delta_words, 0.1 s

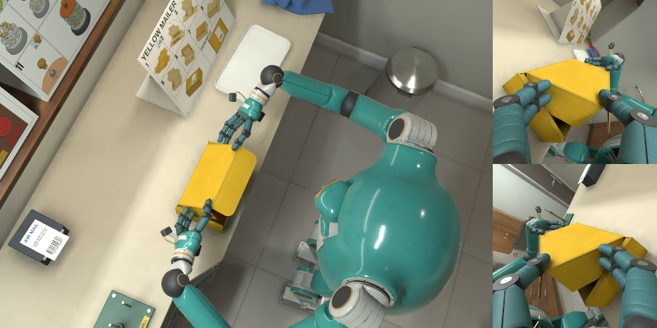R 73 1421 571, -52 33 -79, -33 78 54, 73, tips 0 -46 145, 12 43 147, -12 45 147. L -16 1421 363, 21 33 92, 61 -78 14, 72, tips 0 45 146, 12 -44 147, -12 -44 146. Base. Camera 2390, 8 94 33, 100 -9 0

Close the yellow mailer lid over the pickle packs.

R right 4 down 3 tipaway 7 ccw 1 tipleft 6 close 1t500501501i500501500m500499500 L right 2 down 3 near 2 tipnear 1 cw 2 tipleft 9 open 2t500501500i500499499m500499500 B500500500
